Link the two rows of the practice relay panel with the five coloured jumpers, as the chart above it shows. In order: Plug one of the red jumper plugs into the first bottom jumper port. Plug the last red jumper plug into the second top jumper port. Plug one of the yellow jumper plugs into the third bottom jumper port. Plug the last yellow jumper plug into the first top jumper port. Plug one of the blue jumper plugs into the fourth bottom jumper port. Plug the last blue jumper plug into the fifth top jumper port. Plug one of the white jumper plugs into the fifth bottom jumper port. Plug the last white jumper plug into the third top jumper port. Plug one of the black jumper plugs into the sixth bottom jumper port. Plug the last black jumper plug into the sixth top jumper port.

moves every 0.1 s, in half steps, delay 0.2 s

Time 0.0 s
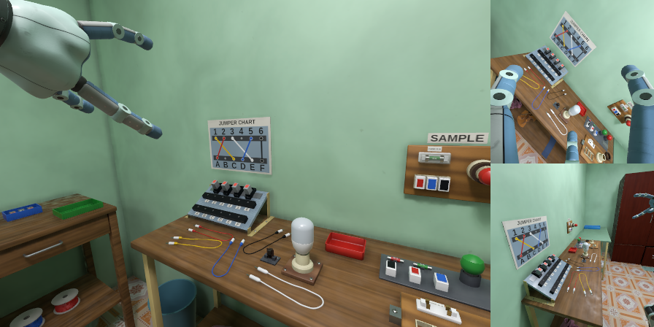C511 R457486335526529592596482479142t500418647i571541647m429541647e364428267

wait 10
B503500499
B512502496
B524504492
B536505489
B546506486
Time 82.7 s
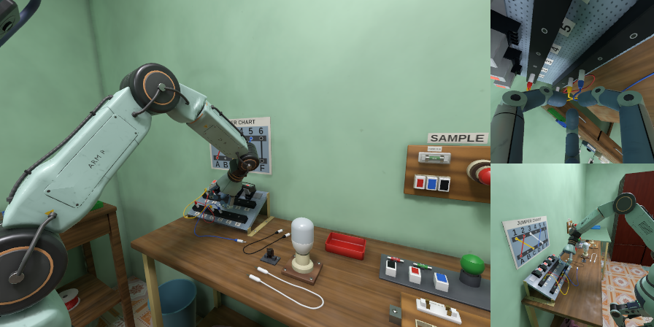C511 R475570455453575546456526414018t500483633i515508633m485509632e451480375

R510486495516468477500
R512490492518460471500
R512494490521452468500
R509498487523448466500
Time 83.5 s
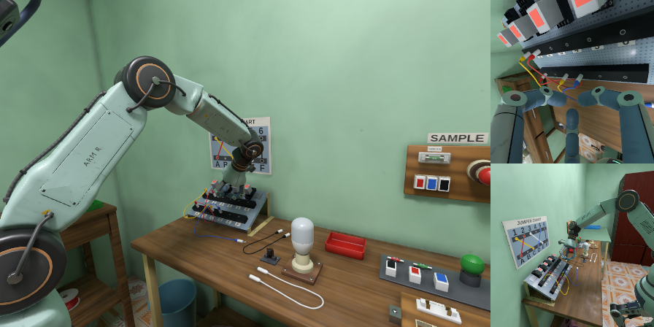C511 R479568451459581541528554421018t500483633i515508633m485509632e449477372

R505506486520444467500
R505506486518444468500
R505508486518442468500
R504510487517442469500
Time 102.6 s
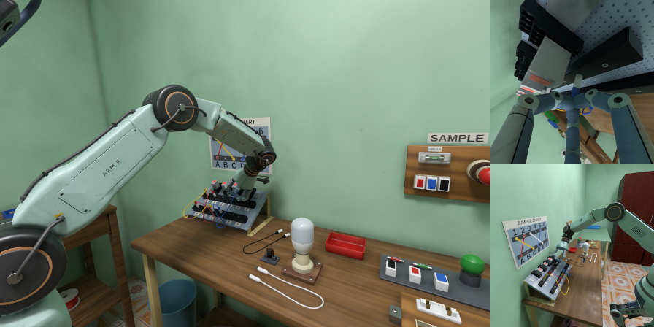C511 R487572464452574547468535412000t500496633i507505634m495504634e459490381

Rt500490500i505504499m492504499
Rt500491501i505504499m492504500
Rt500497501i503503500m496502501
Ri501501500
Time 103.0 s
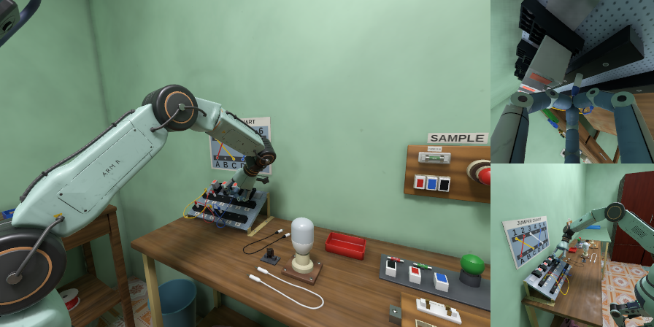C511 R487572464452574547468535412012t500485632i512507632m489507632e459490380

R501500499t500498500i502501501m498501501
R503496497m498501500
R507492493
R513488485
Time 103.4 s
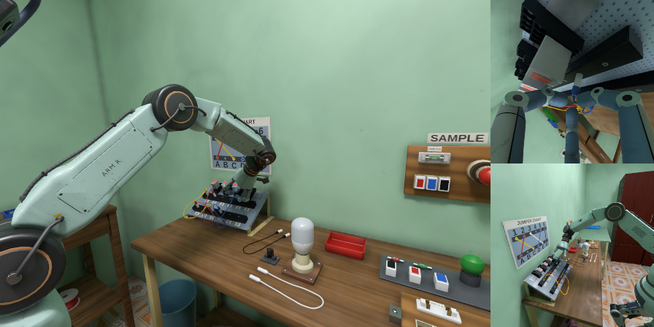C511 R487572464452574547468535412017t500483633i514508633m486508633e459490380

R521484474
R529478462
R532476459501496496500
R525482463505488491500
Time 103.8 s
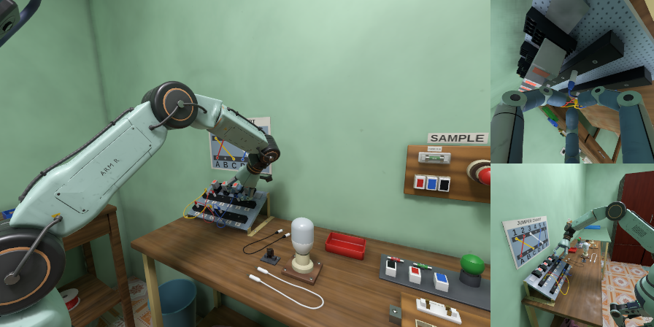C511 R491568458452574547468535412018t500483633i515508633m485508633e460488377

R518490471509480484500
R514496472513468477500
R511498470518458471500
R510502468521452468500
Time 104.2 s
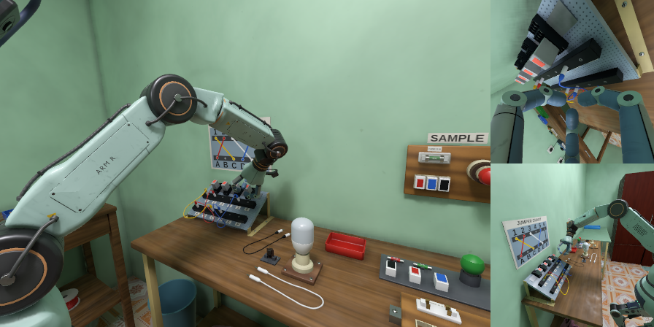C511 R496565451454577545486544411018t500483633i515508633m485508633e460486374

R508504467521450465500
R507504469520448464500
R506504470518448465500
R509506470518446468500
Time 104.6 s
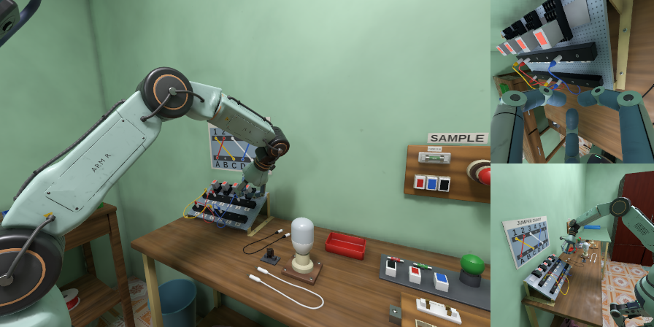C511 R498566444458581541531556423018t500483633i515508633m485508633e459483371

R507506469518446468500
R506508470518446468500
R504508469516444468500
R506508470514442470500
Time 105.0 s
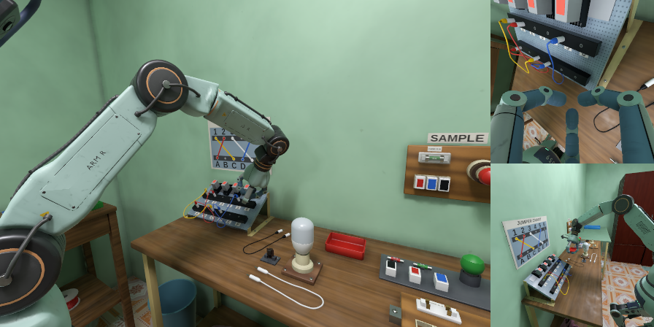C511 R499568437463585538571552452018t500483633i515508633m485508633e457480369

R504510469516442471500
R506508470516444471500
R504508469513444471500
R503510470511442473500
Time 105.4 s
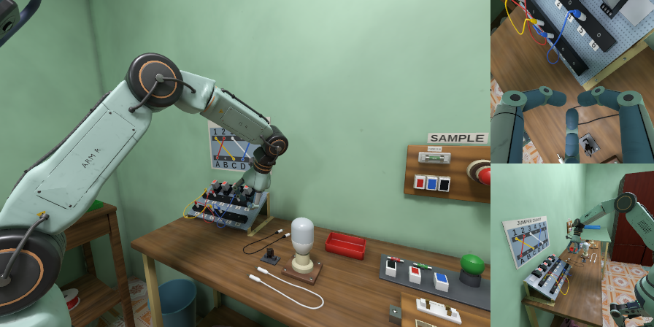C511 R501570430467589533593537494018t500483633i515508633m485508633e455478367

R506512470511440473500
R506510470512440475500
R504510469510440474500
R503510470509440476500
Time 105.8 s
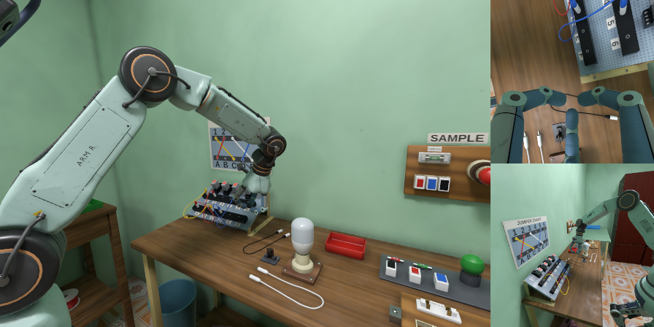C511 R502572423472592528591516539018t500483633i515508633m485508633e454475365

R503510470507440477500
R503512470507438477500
R504512471507438477500
R504514471506438478500
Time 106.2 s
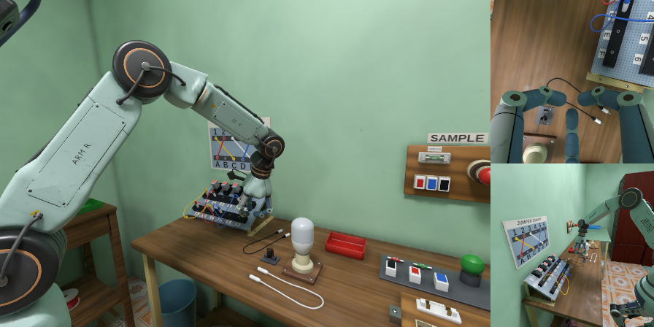C511 R503575416477595523565497576018t500483633i515508633m485508633e452473363

R503512470505438480500
R503512470503438481500
R503514470503438481500
R503516470503436481500
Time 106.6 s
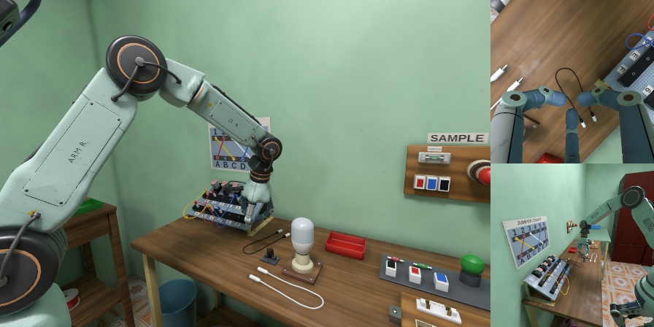C511 R504578409483597517516485598018t500483633i515508633m485508633e450472361

R503514473502438483500
R503514473501436484500
R503514473501436484500
R503516470501436484500
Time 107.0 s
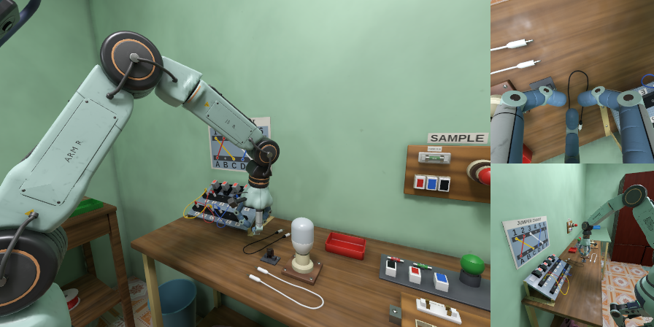C511 R504581403487598513473484595018t500483633i515508633m485508633e449471360

R502516472499436486500
R503516473498436487500
R502518474497436489500
R502520474495436487500
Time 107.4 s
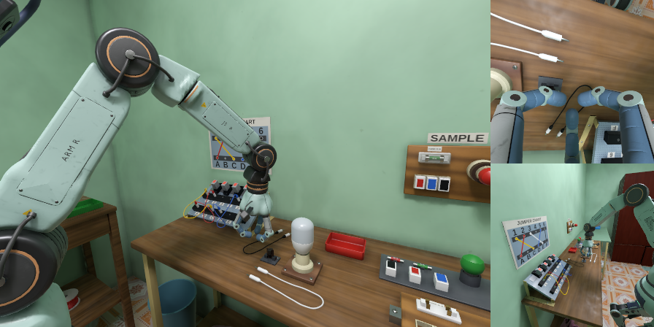C511 R505585396493599508425490566018t500483633i515508633m485508633e448470359

R502522474495438487500
R502522477495440490500
R501522482495448493500
R499520489495458493500
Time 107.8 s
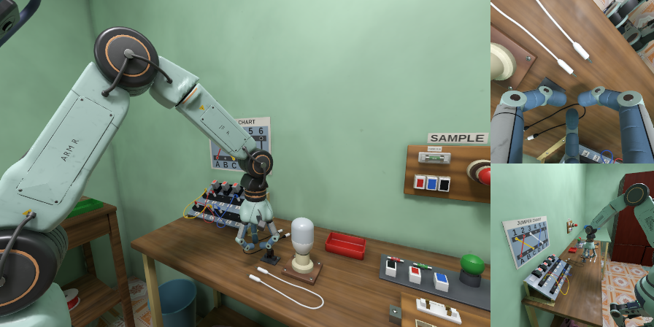C511 R505589391498600503405497530018t500483633i515508633m485508633e448470359

R500516494496472496500
R501508499499486499500
hold
hold
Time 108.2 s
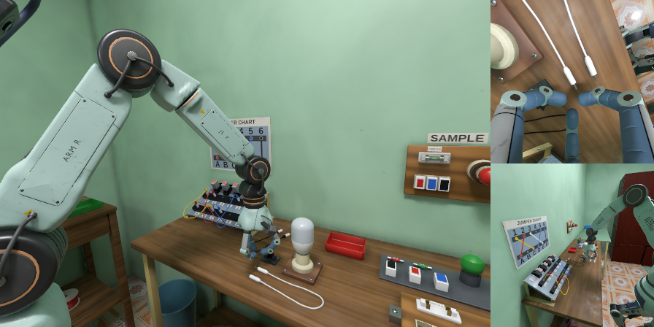C511 R506593389500600500400500507018t500483633i515508633m485508633e449471360

R496498496500512500500
R494498492500526500500
R492498488500540500500
R491498483500552500500
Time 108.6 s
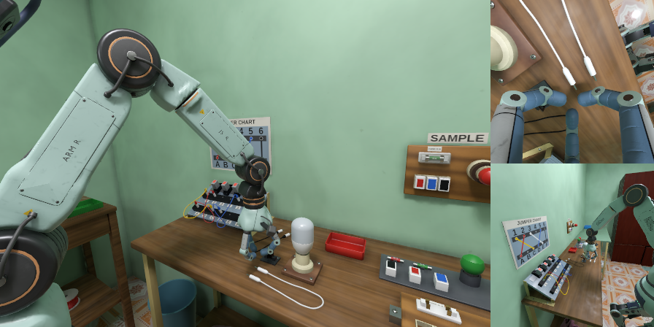C511 R505592388500600501401500517018t500483633i515508633m485508633e448470359

R491496481501560501500
R491496481501562501500
R492496482499564501500
R492496482499564501500
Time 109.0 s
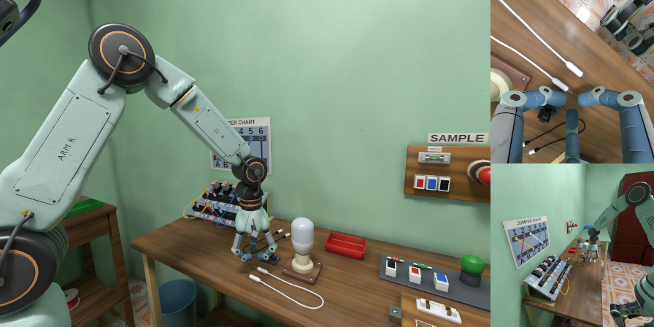C511 R503591384500600501421500561018t500483633i515508633m485508633e446468357

R495494482501564501500
R496492480501564501500
R496492480500564500500
R498494482500564500500
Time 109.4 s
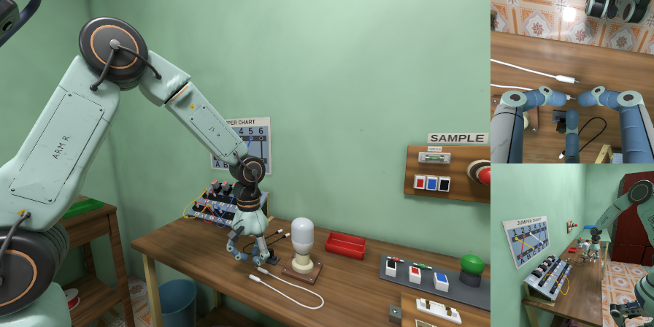C511 R502590380500600501454499589018t500483633i515508633m485508633e444467356

R502492483501562501500
R508492483501564501500
R512492484500564500500
R515492489500564500500
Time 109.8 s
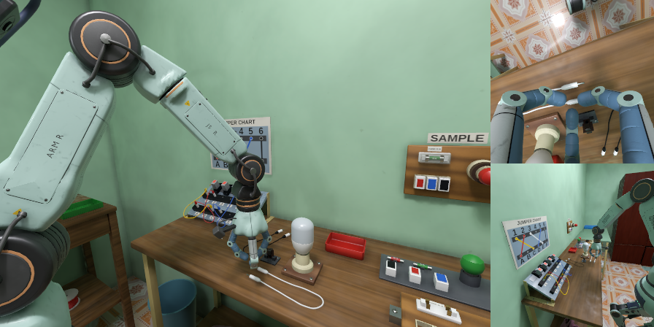C511 R502589376500600501501499600018t500483633i515508633m485508633e443466354

R518496495501564501500
R520500499501564501500
R520502502500564500500
R519502506500564500500
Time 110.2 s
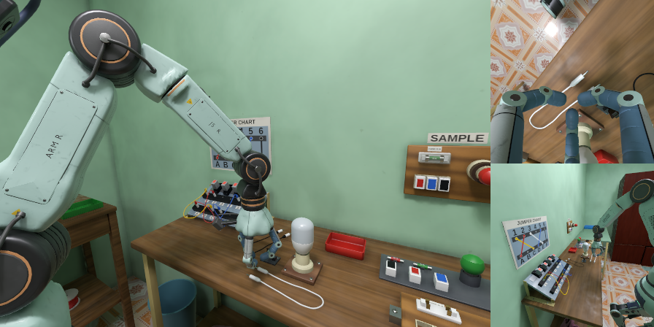C511 R506588375500600501549499587018t500483633i515508633m485508633e445466354

R517506508501564501500
R516508509501564501500
R515510511500564500500
R513512512500564500500
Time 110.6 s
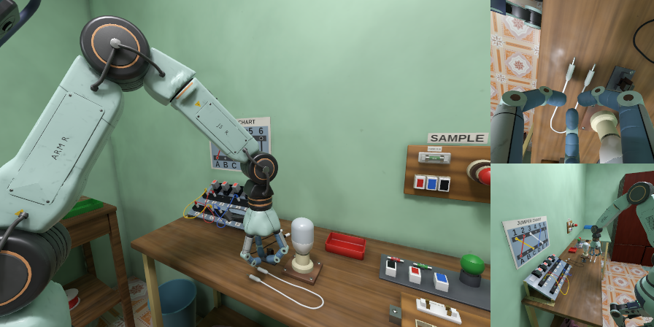C511 R510589376500600501584500554018t500483633i515508633m485508633e448468355

R510512512501560501500
R510512512501556501500
R510510509501544499500
R506508505501532499500
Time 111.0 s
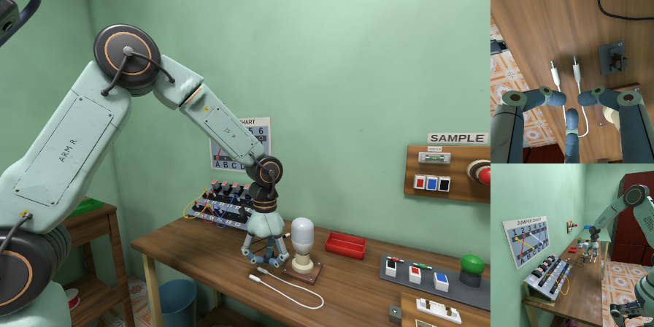C511 R512591379499600500599500511018t500483633i515508633m485508633e452471357

R500504503500516500500
hold
R500500500500500500500
hold
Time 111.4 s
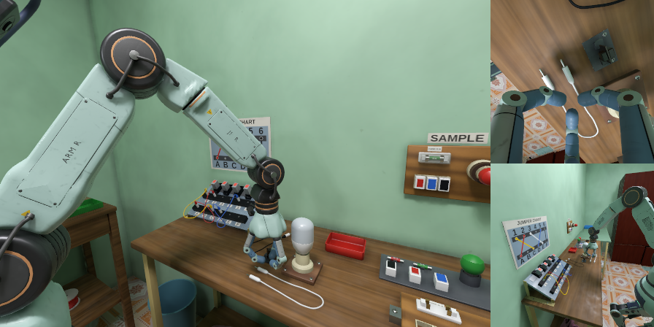C511 R513592380500600500600500496018t500483633i515508633m485508633e453472357

R500504500
R500518500
R501532499
R501538499
R500538500
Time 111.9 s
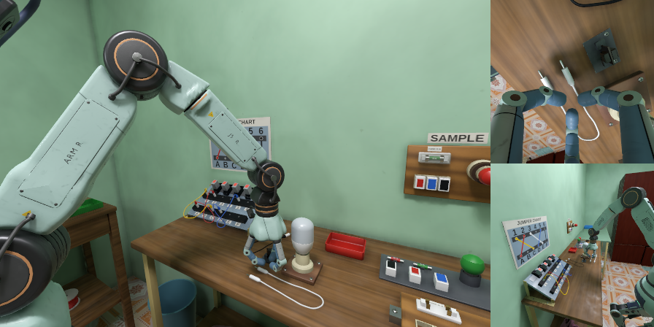C511 R513596380500600500600500496018t500483633i515508633m485508633e455473358

R500530500
R500522500
R500510500
hold
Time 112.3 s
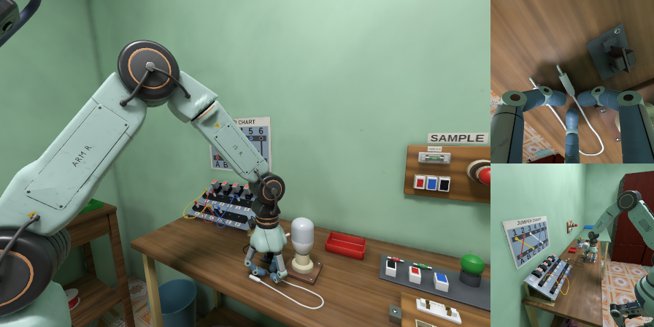C511 R513603380500600500600500496018t500483633i515508633m485508633e458476360

R500500500
Rt500506500i495497500m504498500
hold
R500502500m504498500
Rt500505500i495497500m505497500
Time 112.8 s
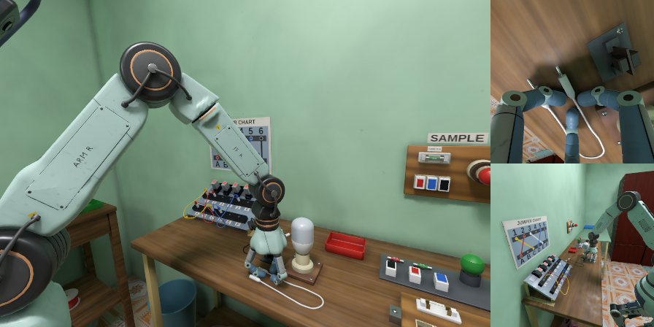C511 R513603380500600500600500496012t500487633i512507633m487507633e458476360

Rt500504500i495497500
Rt500505500m504497500
Rt500505500i495497500m505497500
Rt500505500i494497499m505497499
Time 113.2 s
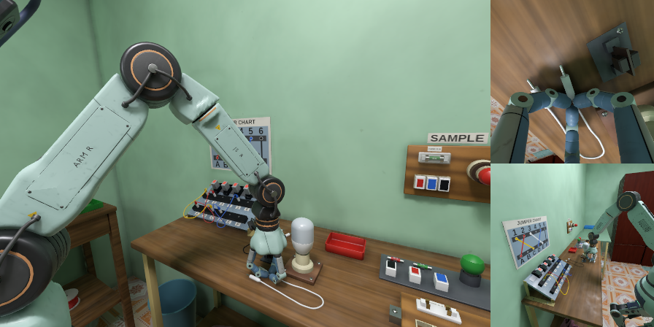C511 R513603380500600501600500496003t500491633i508504634m491505633e458476360

Rt500506499m506497499
Rt500502498i497499498m503499498
Rt500510492i487492489m513493489
Rt500517485i478487478m521488478
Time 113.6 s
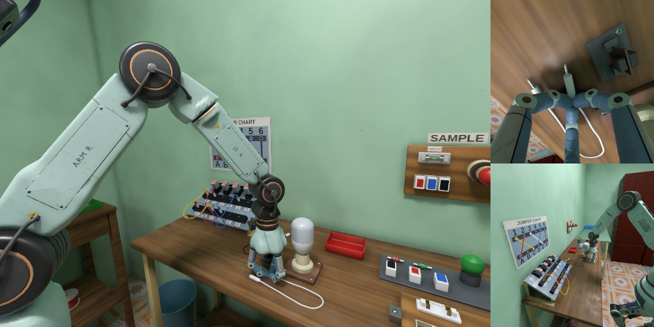C511 R513603380500600501600500496000t500493635i508505635m493504635e458476360

Rt500523479i472484468m527484469
Rt500522480
Ri473484469m526485470
Rt500520482i475485472m524486473
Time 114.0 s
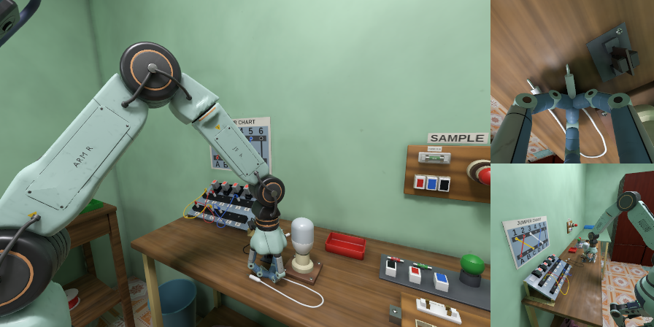C511 R513603380500600501600500496000t500494633i507504634m494504633e458476360

Ri474485472m525486473
Rt500521481i473484470m526485471
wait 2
R499490501
R497478503500502500500
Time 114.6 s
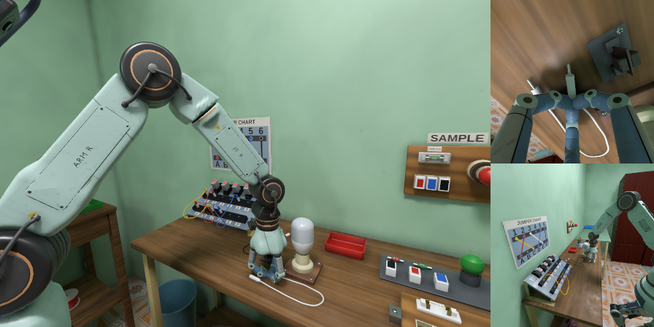C511 R513603380500600501600500496000t500495633i506504634m494503633e458476360

R493464510503510503500t500518484i476486475m523487476
R488454519506522508500t500515488i480488481m519489482
R479450529508536515500t500511492i485491487m514492488
R471452541509546519500
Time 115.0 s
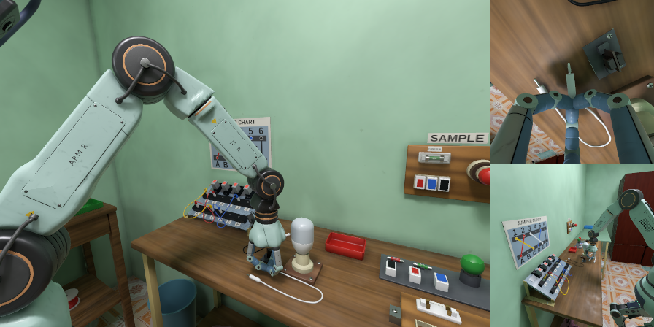C511 R512596382498600503599503488000t500494633i506504634m494503633e454473358

R462454557510552522500t500512490i483490485m516491486
R455458564508554524500t500514488i481489482m518490483
R454464569507556525500t500516486i479488479m520489480
R452470570507556528500t500518484i477487476m522488477
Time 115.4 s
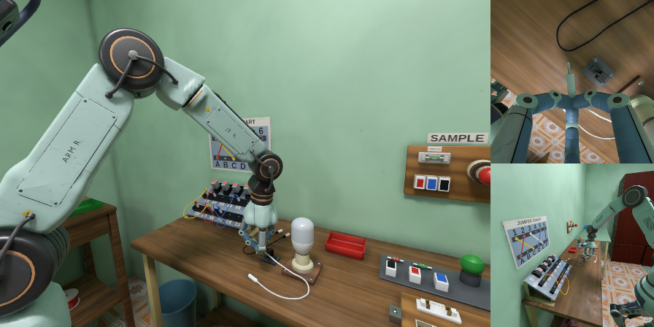C511 R503586394485598512586519453000t500494634i507504634m494503633e450471358

R452476570504554531500t500520483i475485473m524486474
R452480573503554532500t500521480i473484469m526485470
R451486577499554534500
R451488574497552536500
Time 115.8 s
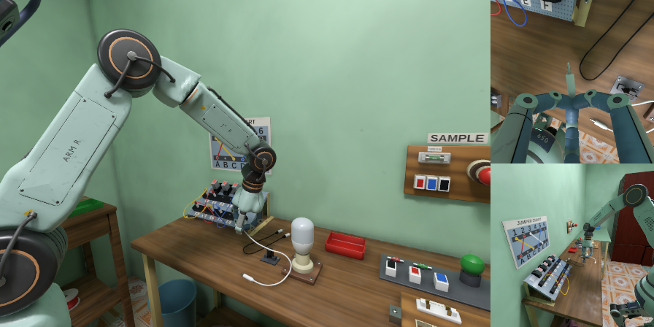C511 R492580410471593524553536423000t500495633i506504634m494503633e449471361

R450492576496552537500
R451494577495552538500
R453498579493550540500
R454504577491548540500
